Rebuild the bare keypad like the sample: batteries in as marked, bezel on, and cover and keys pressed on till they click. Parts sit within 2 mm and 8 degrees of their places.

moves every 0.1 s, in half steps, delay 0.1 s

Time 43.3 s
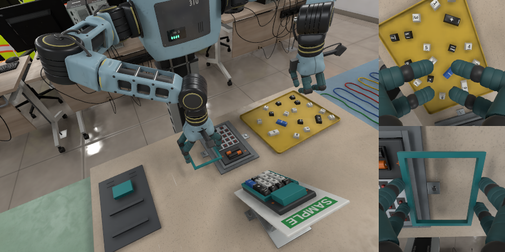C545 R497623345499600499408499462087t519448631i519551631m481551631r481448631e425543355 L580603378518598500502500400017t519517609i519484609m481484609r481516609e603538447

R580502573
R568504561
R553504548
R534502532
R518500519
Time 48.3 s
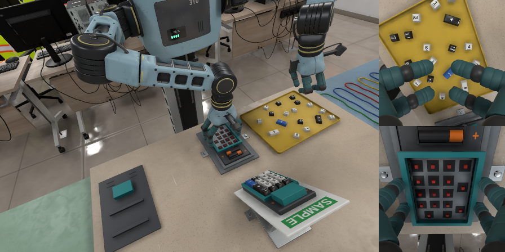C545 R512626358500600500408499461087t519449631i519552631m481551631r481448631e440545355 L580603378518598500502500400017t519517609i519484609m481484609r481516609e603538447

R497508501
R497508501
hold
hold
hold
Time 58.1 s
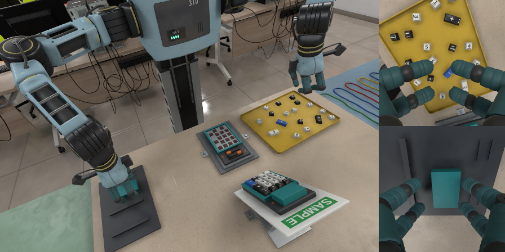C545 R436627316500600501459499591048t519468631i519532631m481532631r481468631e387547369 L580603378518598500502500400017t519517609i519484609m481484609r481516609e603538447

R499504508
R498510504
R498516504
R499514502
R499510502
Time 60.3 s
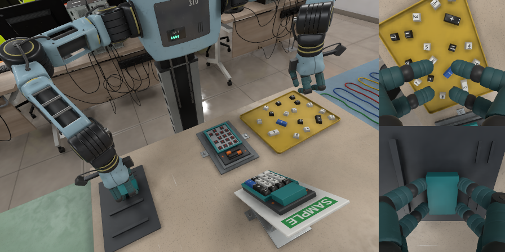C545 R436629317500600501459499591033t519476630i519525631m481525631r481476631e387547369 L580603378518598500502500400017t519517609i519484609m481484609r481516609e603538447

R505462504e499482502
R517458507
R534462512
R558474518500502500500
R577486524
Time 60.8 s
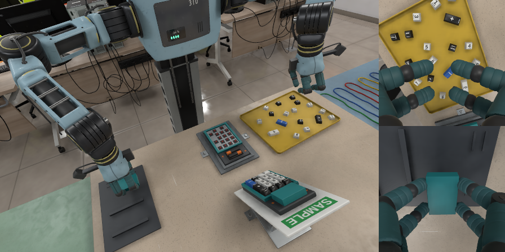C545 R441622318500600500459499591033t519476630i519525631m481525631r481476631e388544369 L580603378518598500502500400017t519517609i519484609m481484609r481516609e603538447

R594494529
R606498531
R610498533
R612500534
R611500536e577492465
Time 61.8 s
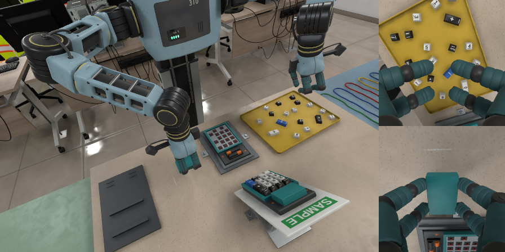C545 R487621331499600501461499592033t519476630i519525631m481525631r481476631e418542356 L580603378518598500502500400017t519517609i519484609m481484609r481516609e603538447

R609498535
R609498535
R607500534
R600502531e592510508
R584502527e580506512
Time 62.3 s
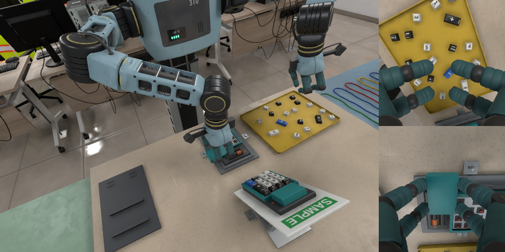C545 R510622338499600501461499592033t519476630i519525631m481525631r481476631e439544355 L580603378518598500502500400017t519517609i519484609m481484609r481516609e603538447

R565502521
R542502513
R523502507
hold
hold
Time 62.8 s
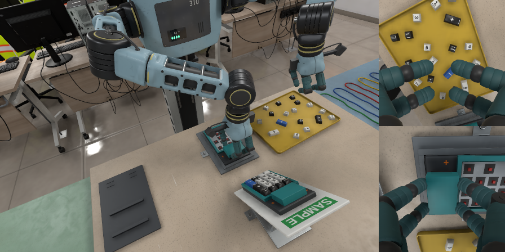C545 R520622341499600501461499592033t519476630i519525631m481525631r481476631e448545357 L580603378517598500502500400017t519517609i519484609m481484609r481516609e603539447

R497498501
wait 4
R496498500
hold
hold
hold
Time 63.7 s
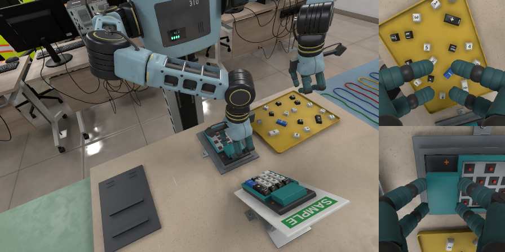C545 R520622341500600500461500592033t519476630i519525631m481525631r481476631e448545357 L580603378517598500502500400017t519517609i519484609m481484609r481516609e603539447

R497500501t500509498i500483495
R497502501
R496506500
R496508500
R497510501
R497510501
R497510501
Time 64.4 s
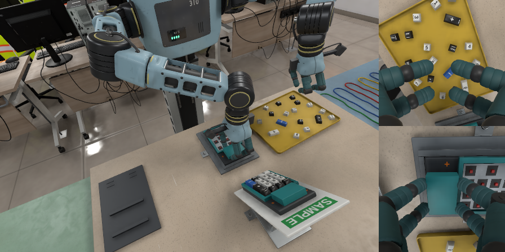C545 R519624341500600500461499592033t519476631i519525631m481525631r481476631e448546357 L580603378517598500502500400017t519517609i519484609m481484609r481516609e603539447

R497508501
R497506501
R497504501
hold
hold
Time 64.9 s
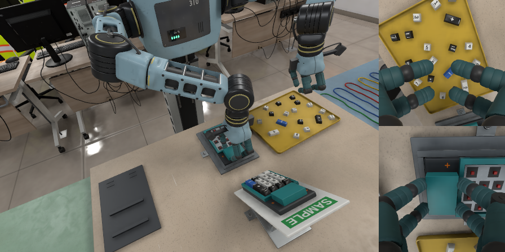C545 R519625341500600501461499592033t519476631i519525631m481525631r481476631e448547357 L580603378517598500502500400017t519517609i519484609m481484609r481516609e603539447

R497502501
R497500501
R499498502
hold
R499498502500498500500
R499500502
R499502502
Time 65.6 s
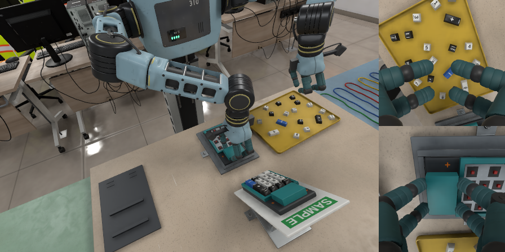C545 R520625341500600501461499592033t519476631i519525631m481525631r481476631e448547357 L580603378517598500502500400017t519517609i519484609m481484609r481516609e603539447

R499504502
R497506501
R497508501
hold
R497508501498500499500
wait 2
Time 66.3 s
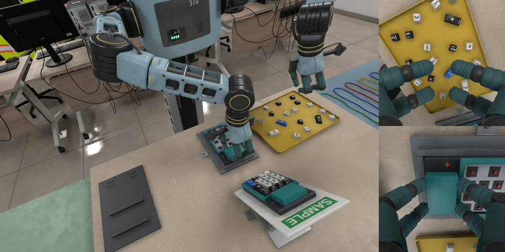C545 R520625341500600501461499592033t519476631i519524630m481524630r481475631e448547357 L580603378517598500502500400017t519517609i519484609m481484609r481516609e603539447

hold
Rt500505499i500492498m500493498r500508498
Rt500501500i500500501m500500501r500501500
Rt500498500i500502500m500502500r500498500
Rt500498500i500503500m500503500r500498500
Ri500502500m500502500
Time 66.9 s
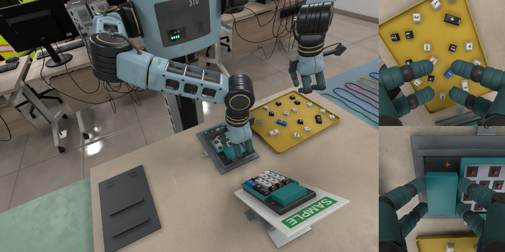C545 R520625341500600501461499592036t519474631i519525630m481525630r481473631e448547357 L580603378517598500502500400017t519517609i519484609m481484609r481516609e603539447

hold
Rm500502501
Ri500502501
R497502501
R497494501i500503501m500503501
R497488501
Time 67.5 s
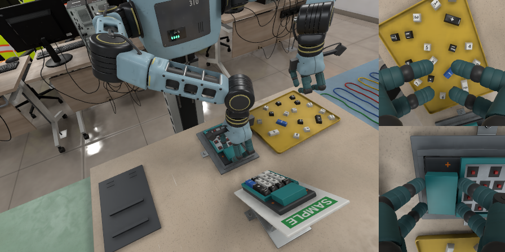C545 R520625341500600501461499592038t519473631i519527630m481527630r481472631e448547357 L580603378517598500502500400017t519517609i519484609m481484609r481516609e603539447

R497484501
R497484503t500499500i500499500m500499500
Ri500499500m500499500
R497494501m500500501r500499500
Ri500501500m500501500
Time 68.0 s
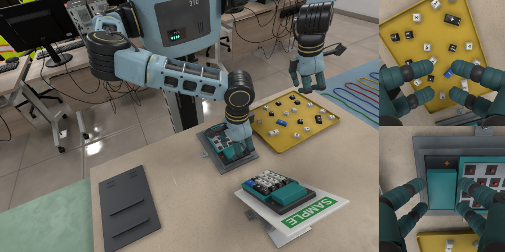C545 R519623341500600500461500592040t519472631i519528631m481527631r481472631e448546357 L580603378517598500502500400017t519517609i519484609m481484609r481516609e603539447

Ri500501500
hold
Rt500506500i500494500m500494500r500506500
Rt500512500i500488500m500488500r500512500
Rt500512500m500488500r500512500
Rt500503499i500496499m500496499r500504499
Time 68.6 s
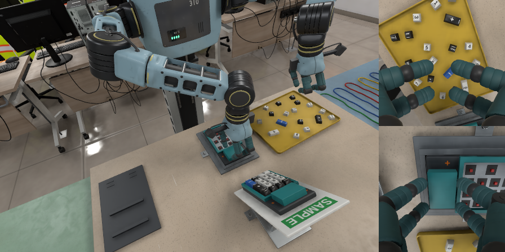C545 R520623341500600500461500592026t519480631i519522631m481522631r481479631e448546357 L580603378517598500502500400017t519517609i519484609m481484609r481516609e603539447

Rt500512495i500481493m500481493r500519493
Rt500504499i500495499m500495499r500505499
Rt500514495i500481492m500480492r500520492
Rt500497503i500505503m500505503r500495503
Rt500504499i500492497m500492497r500508497
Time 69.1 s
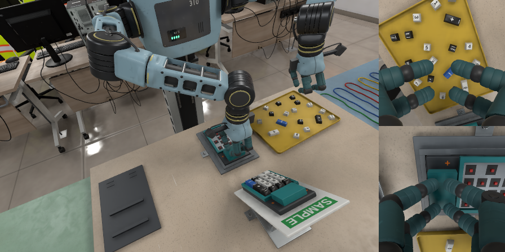C545 R520623341500600500461500592000t519492628i519506627m481506627r481494627e448546357 L580603378517598500502500400017t519517609i519484609m481484609r481516609e603539447

R499500502t500493503i500509504m500508503r500492503
R499504502m500506503r500493503
R498508504
R497512503t500498501i500504502
R497518503t500498501m500503501
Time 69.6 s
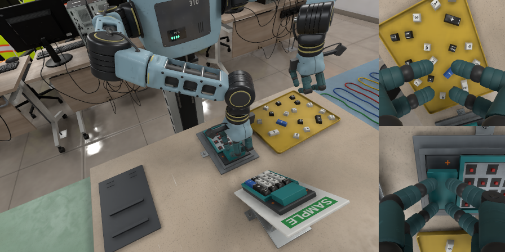C545 R520623341500600500461500592010t519487630i519513630m481512630r481488630e448546357 L580603378517598500502500400017t519517609i519484609m481484609r481516609e603539447

R497524501t500498501m500504501r500497501
R497528501i500502501m500505501
R497530501t500497502i500503502m500505502
R497532501m500506502r500496502
Ri500503502r500495502
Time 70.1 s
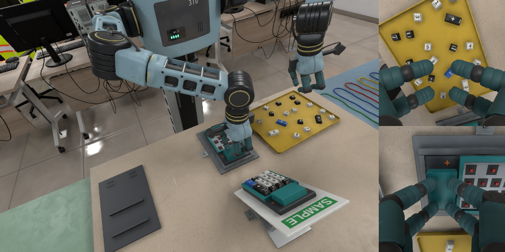C545 R520624341500600499461501592010t519487630i519513630m481512630r481488630e448546357 L580603379518598500502500400017t519517609i519484609m481484609r481516609e603539447

Rt500496502m500507503
R497530501i500504502r500494502
R497524501t500495502i500504503m500508503
R497516501m500509503r500493503
R497510501i500505503
R497504501t499494502m500509503r500493503
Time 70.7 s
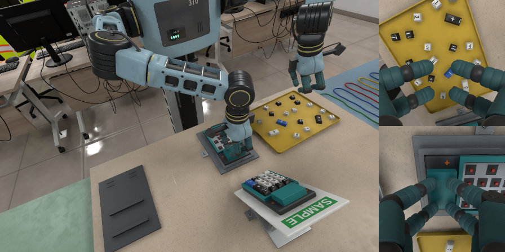C545 R520623341500600499461500592010t519487631i519513631m481513630r481487630e448546357 L580603378518598500502500400017t519517609i519484609m481484609r481516609e603539446

Rm500509503r500492503
Ri500506502r500493502
R497506503
Rt501500500
Rt501503499m500505501
Rt501504499
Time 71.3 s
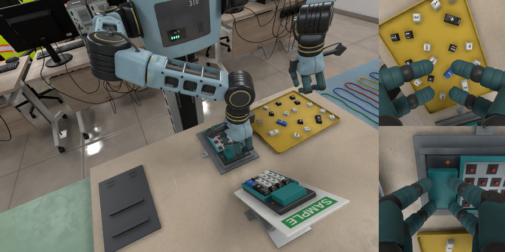C545 R520623341500600500461500592017t518482632i519514632m481516632r481484632e448546357 L580603378517598500502500400017t519517609i519484609m481484609r481516609e603539447

R497504503t500491499i500518500m500517500r500483500 L501502503
R497502503t500477499i500534498m500532498r500467498 L505506504
R497496503t500473499i500542496m500540496r500469498 L517518511
R497488501t500482499i500525497m500518498r500484498 L534536523
R495484502t500492500i500505500m500502500r500497500 L554560538
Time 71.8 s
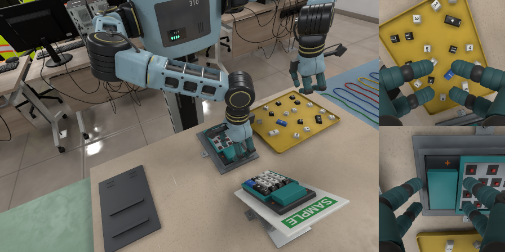C545 R520623341500600500460500592069t519461631i519546631m481547631r481456631e448546357 L582605379517598500502500400017t519517609i519484609m481484609r481516609e604540449

R494486504i500494501r500502500 L571580547
R482488507500504500500m500494501 L580590553500498500500
R462486512500508500500i500495501 L582590554
R434478518500514500500r500501500 L573582548
R407468524500520500500 L555568538
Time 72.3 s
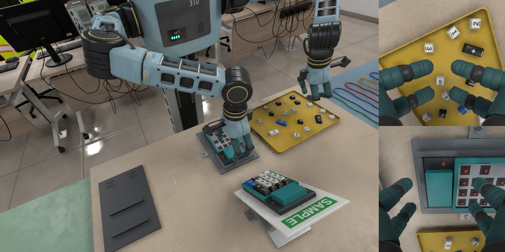C545 R516620342500600500463500593071t519457631i519544631m481544631r481456631e441543356 L598622389517599501503500400017t519517609i519484609m481484609r481516609e607547461

R389462532502526501500 L535552525
R379458536502528501500 L516540513
R374456536502528501500 L506530507
R372456537502528501500e376472526 L501520503
R373458538504528502500 L499512502
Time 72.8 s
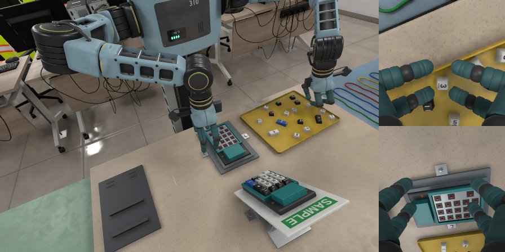C545 R493612348501600499481501598070t519457631i519543631m481543631r481457631e415536357 L604633393517599501503500400017t519517609i519484609m481484609r481516609e607550463

R376458537504528502500
R386462535503526503500
R401466530503524503500
R425474523503518503500
R453484515
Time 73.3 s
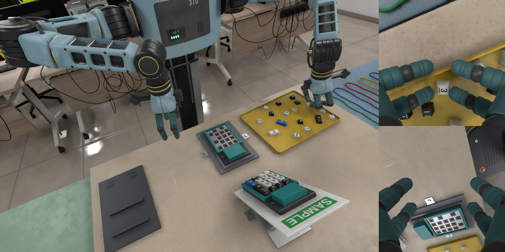C545 R469603355501600500500500600070t519457631i519543631m481543631r481457631e392536367 L604634393517599501503500400017t519517609i519484609m481484609r481516609e607550463

R475492509501506503500
hold
hold
hold
hold
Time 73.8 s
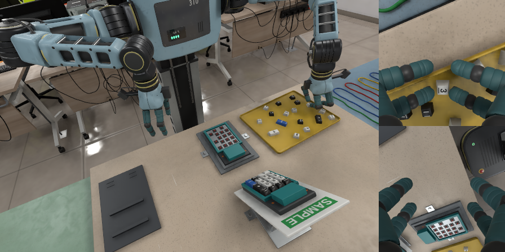C545 R464602357500600500504500600070t519457631i519543631m481543631r481457631e389536369 L604634393517599501503500400017t519517609i519484609m481484609r481516609e607550462

hold
L497498501
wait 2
L500498500t500495500i500505500m500505500r500495500
L503498499
Lt500495500
L500500500t500495500i500505500m500505500r500495500
Lt500495500i500505500m500505500r500495500
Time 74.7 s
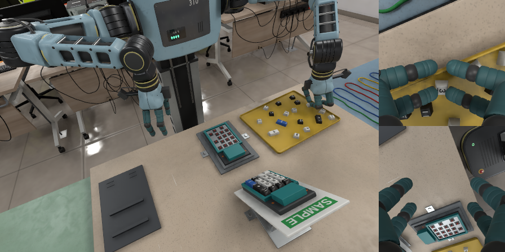C545 R464602357500600500504500600070t519457631i519543631m481543631r481457631e389536369 L605634392517599501503500400006t519511609i519489609m481489609r481511609e607550462

Lt500495500i500505500m500502500
Lt500495500i500505500m500499500r500501500
Lt500499499i500501499m500502498r500498498
Lt500496495i500507493m500510493r500491493
L499498502t500497497i500505496m500507496r500493496
L499492502t500499500i500502500m500504499r500496499
